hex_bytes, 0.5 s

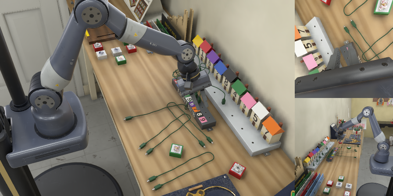R 198 859 846, 36 90 -24, -93 32 -18, 22. Base. Camera 1848, 0 70 72, 100 0 0

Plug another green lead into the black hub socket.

80F86CA3869F8E23AFCD3800800800
